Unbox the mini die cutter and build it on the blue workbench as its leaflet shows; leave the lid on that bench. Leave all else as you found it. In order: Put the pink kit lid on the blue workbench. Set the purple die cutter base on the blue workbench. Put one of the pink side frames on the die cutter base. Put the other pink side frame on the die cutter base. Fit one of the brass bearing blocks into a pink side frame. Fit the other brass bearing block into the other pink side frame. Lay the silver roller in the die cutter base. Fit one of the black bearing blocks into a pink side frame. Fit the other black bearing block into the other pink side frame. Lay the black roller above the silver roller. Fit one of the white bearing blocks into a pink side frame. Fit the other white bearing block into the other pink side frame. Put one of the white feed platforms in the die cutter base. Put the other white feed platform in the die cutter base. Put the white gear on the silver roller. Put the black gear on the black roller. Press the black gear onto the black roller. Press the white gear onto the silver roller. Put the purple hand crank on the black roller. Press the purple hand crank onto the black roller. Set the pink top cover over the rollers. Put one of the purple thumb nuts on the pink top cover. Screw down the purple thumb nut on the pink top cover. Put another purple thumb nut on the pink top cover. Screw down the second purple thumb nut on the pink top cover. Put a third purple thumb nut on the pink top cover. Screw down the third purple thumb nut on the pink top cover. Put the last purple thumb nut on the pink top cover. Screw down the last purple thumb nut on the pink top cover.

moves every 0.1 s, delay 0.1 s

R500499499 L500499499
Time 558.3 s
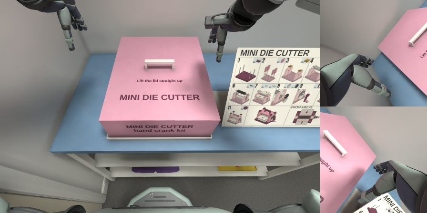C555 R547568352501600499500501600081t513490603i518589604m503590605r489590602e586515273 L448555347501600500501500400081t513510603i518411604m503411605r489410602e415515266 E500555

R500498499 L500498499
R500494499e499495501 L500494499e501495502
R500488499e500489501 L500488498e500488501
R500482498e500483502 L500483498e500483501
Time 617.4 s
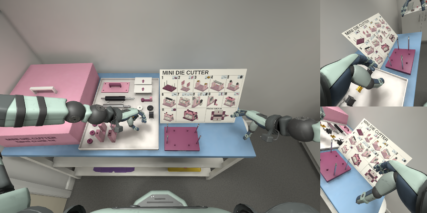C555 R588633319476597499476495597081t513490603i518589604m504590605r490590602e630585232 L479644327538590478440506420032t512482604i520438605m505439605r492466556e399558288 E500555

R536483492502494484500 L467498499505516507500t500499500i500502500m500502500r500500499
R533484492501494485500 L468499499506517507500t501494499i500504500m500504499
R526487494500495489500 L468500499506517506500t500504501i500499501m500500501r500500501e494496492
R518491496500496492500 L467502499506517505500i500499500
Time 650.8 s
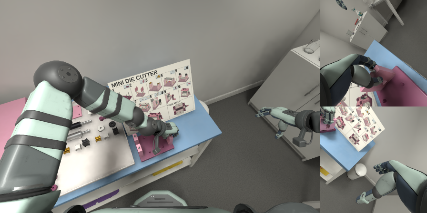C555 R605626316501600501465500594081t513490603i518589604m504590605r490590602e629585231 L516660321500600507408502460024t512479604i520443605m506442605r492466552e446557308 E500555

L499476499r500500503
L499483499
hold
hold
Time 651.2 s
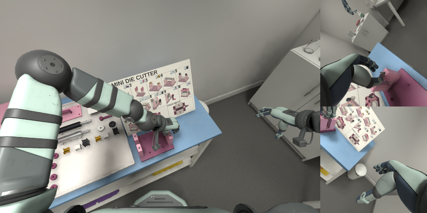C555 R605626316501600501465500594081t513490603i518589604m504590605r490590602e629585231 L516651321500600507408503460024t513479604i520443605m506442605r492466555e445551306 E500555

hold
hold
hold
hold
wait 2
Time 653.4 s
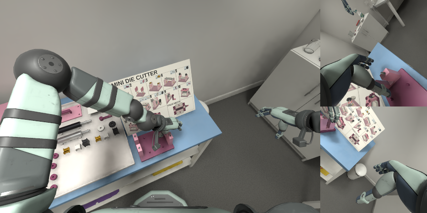C555 R605626316501600501465500594081t513490603i518589604m504590605r490590602e629585231 L516652321500600507408502460081t513510603i518411604m503410605r489413603e445551306 E500555

hold
hold
L491491498500497500500i500504501m500501500r500501500
L481484498500493499500t500497501i500507501m500505500r500504500
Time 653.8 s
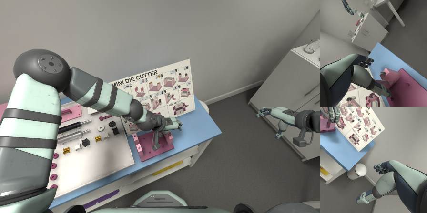C555 R605626316501600501465500594081t513490603i518589604m504590605r490590602e629585231 L515650320500600507409502459081t513510603i518412604m503410605r489411602e444549306 E500555

L467486496500488499500t500493501i500510501m500508500r500507500
L455493495499484500500t500490501i500510500m500510500r500510500
L449497495499483500500t500489500i500510500m500511500r500511500e462496489
L447499495499482499500t500489500i500511500m500511500r500511500
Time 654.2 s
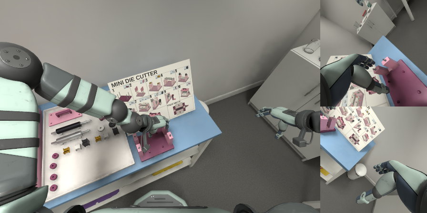C555 R605626316501600501465500594081t513490603i518589604m504590605r490590602e629585231 L498646320499600506420502440065t513500605i518424605m503421605r489421602e430545302 E500555

L447500495499481499500t500489500i500505500m500511500r500511500
L448500495499481500500t500494500i500505500m500505500r500505500
L448499495500482500500t500495500i500504500m500505500r500505500
L448499494500482500500t500496500i500504500m500504500r500504500
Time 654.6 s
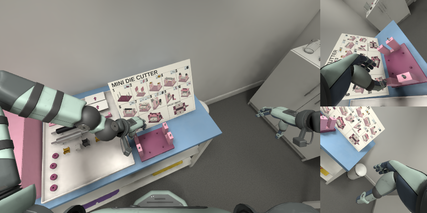C555 R606626316501600501465500594081t513490603i518589604m504590605r490590602e629585231 L475646318498600504439502420047t513491605i518432605m503430605r489431602e413544293 E500555

L448500494499482499500t500500499i500501500m501500500r500503500
L447500495499482499500t500495500i500503500m500501500e461505467
L447500496500481500500t500499500i500501500m500501500e463506464
L448500495500481500500t500497500i500502500m500501500
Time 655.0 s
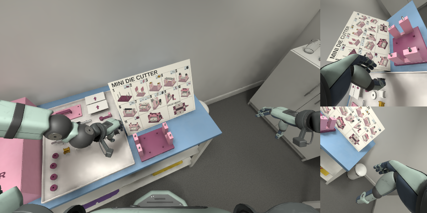C555 R606626316501600501465500594081t513490603i518589604m504590605r490590602e630585231 L453646316498600503464502407041t513487604i518435605m503432605r489433602e396546279 E500555

L448501495499482500500t501490499i500505500m500504500
L448503495499482499500t500499500i500499500m500501500
L448508495500482499500t500502500i500498500
L449512495500482500500e480518463
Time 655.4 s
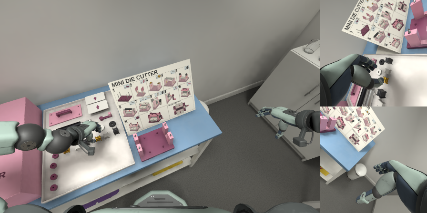C555 R606626316501600501465500594081t513490603i518589604m504590605r490590602e630585231 L430648315499600502490501400037t513484604i518435605m503435605r489433602e384551260 E500555

L450517495500482500500
L451521495500482500500
L452524496500483500500
L453526496500484500500
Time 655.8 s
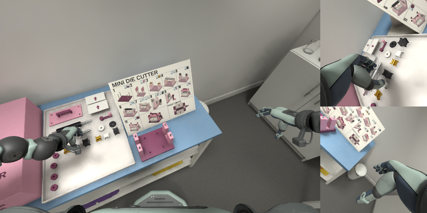C555 R606626316501600501465500594081t513490603i518589604m504590605r490590602e630585231 L409657314499600501517501401040t513487604i518434605m503434605r489433602e379558251 E500555

L455526495500484499500
L458524495500485499500e496520491
L467519497500488500500e496520490
L477513497500492500500e497516491
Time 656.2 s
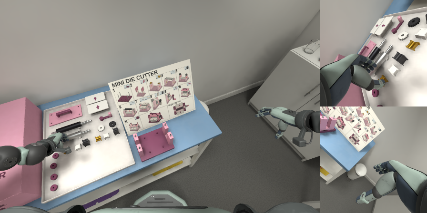C555 R606626316501600501465500594081t513490603i518589604m504590605r490590602e630585231 L392668312500600500538500407040t513487604i518434605m503434605r489433602e378566247 E500555

L488506498500496500500e499507497
Le500502500
hold
hold
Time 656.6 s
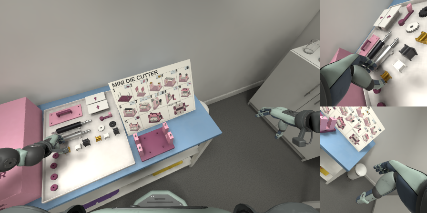C555 R606626316501600501465500594081t513490603i518589604m504590605r490590602e630585231 L389669312500600500541500409040t513487604i518434605m503434605r489433602e377567246 E500555

L500499499
hold
hold
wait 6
L500509499
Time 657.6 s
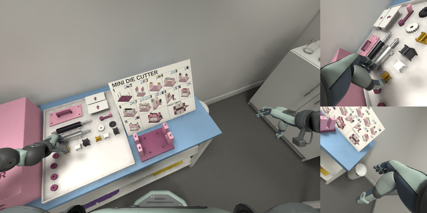C555 R606626316501600501465500594081t513490603i518589604m504590605r490590602e630585231 L389669312500600500541500409040t513487604i518434605m503434605r489433602e377567246 E500555

L499517499
L498520498
L499518498
L500517499501500501500
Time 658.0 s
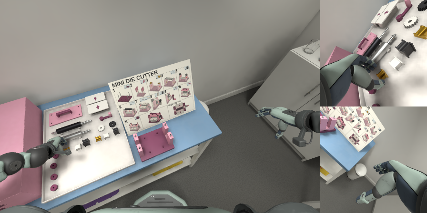C555 R606626316501600501465500594081t513490603i518589604m504590605r490590602e630585231 L388677312500600500541500409040t513487604i518434605m503434605r489433602e377583237 E500555

L501515500
L501509500
hold
hold
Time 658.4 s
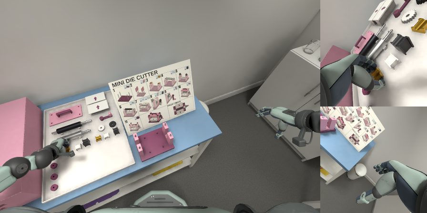C555 R606626316501600501465500594081t513490603i518589604m504590605r490590602e630585232 L388681312499600501541501409041t512487604i518434605m503434605r489433602e379591234 E500555

Lt501498500i500502500m500502500r500502500
Lt501495500i500505500m500505500r500505500
Lt501491500i500509500m500508500r500509500
Lt501488500i500511500m500510500r500511500
Lt500489500i500506500m500505500r500505500
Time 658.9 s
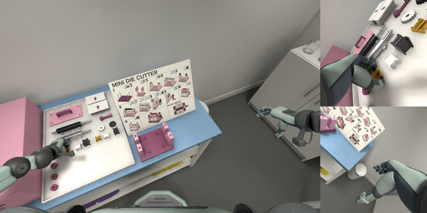C555 R606626316501600501465500594081t513490603i518589604m504590605r490590602e630585232 L388681312499600501541501409029t512483604i518441606m503442605r489442602e379591234 E500555

Lt500496500i500505500m500505500r500505500
Lt500495500i500503500
Lt500495500
Lt501496500
Lt501494499i500504499r500504500
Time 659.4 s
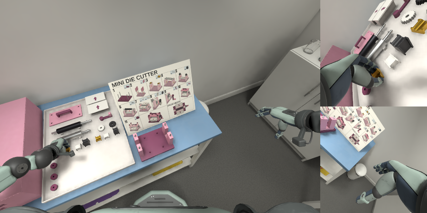C555 R606626316501600501465500594081t513490603i518589604m504590605r490590602e630585232 L388681312499600501541501409022t512480605i518445606m503446605r489447602e378590234 E500555

Lt501489497i500507498m500502499r500505500
Lt501486496i500508497m500503498
hold
Lt501485496i499508498m500504499r500502500
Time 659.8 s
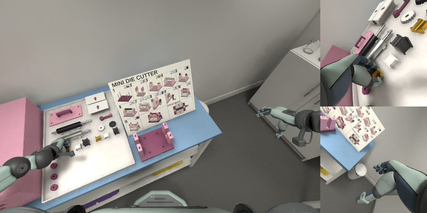C555 R606626316501600501465500594081t513490603i518589604m504590605r490590602e630585232 L388681312499600501541501409019t512478604i518447605m504447604r489451602e378591234 E500555

hold
Lt502486497
Lm500504499
L499502498
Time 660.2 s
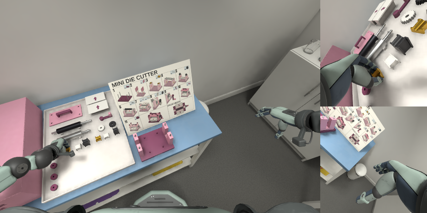C555 R606626316501600501465500594081t513490603i518589604m504590605r490590602e630585232 L388681312499600501541501409018t512478604i517447605m504447605r489453602e378591234 E500555

L499499496
L501495494
L504494491
L507496487t500490498i501507498
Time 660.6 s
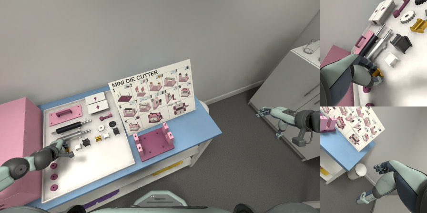C555 R606626316501600501465500594081t513490603i518589604m504590605r490590602e630585231 L389680310499600501541501409018t513477605i517447606m504447605r489453602e378586235 E500555

L508498485t500491498i501506498
L508498485
L510499488t500491498m500503499
L513500492t500492498i500505499
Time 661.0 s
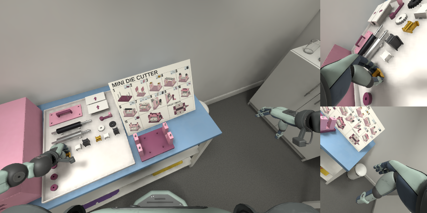C555 R606626316501600501465500594081t513490603i518589604m504590605r490590602e630585231 L393679304499600501541501409019t512478605i518447605m504447605r489453602e377579239 E500555

L514501494t500491498
L512503495t500490498i500506499
L508504497i500507498
Lt501491498i500506498
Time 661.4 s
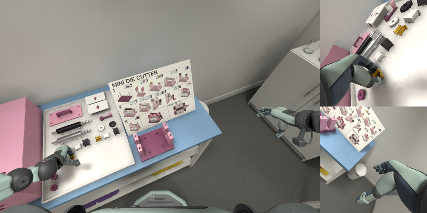C555 R606626316501600501465500594081t513490603i518589604m504590605r490590602e630585231 L398680303499600501541501409019t512478605i518447606m504447605r489453602e377584235 E500555

L501500499t501493498i500505498m500502499
Lt501494499i500504499
hold
Lt501495499i500503499
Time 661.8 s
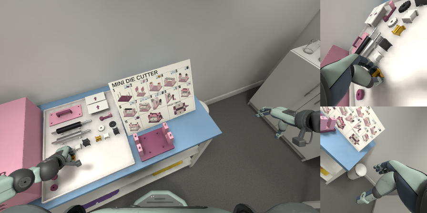C555 R606626316501600501465500594081t513490603i518589604m504590605r490590602e630585231 L398681303499600501541501409020t512479605i518447606m504447605r489453602e378585234 E500555

Lt500499500i500501500m500501500
Lt500501500i500499500m500499500
Lr500499500
Lt500501500i500499500m500498500r500498500
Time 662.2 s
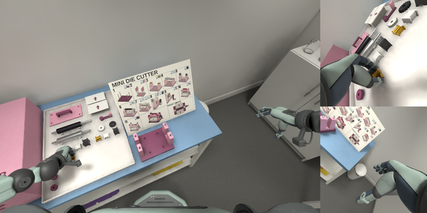C555 R606626316501600501465500594081t513490603i518589604m504590605r490590602e630585231 L398681303499600501541501409023t512481605i518445606m504445605r489452602e377585235 E500555

Li500499500
Lt500504500i500496500m500496500r500496500
Lt500507499i500492499m500492500r500490500
Lt501505500r500488500
Lt501502500r500489500
Lt501499500
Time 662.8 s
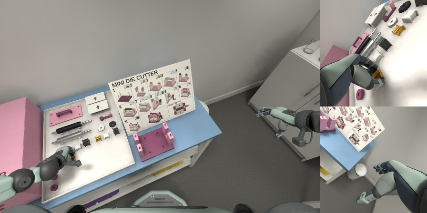C555 R606626316501600501465500594081t513490603i518589604m504590605r490590602e630585231 L398681303499600501541501409035t512486605i518438605m504438605r489441602e377585235 E500555

Lt500498500
L499497499
L499488499
L499480499
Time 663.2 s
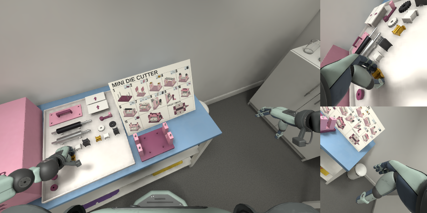C555 R606626316501600501465500594081t513490603i518589604m504590605r490590602e630585231 L398680303499600501541501409035t513484605i518437605m504437605r489437602e377580238 E500555

L500478499
L500482499500506501500
L499489499500525501500e506471518
L499496498499544501500e506479514
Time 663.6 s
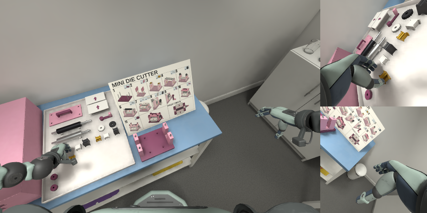C555 R606626316501600501465500594081t513490603i518589604m504590605r490590602e630585231 L398672302499600501533501406035t512484605i518437605m504437605r489437602e379562252 E500555

L498499498500552501500e505487512
L499500499500553500500
L500500499499553500500
L500499499499552500500
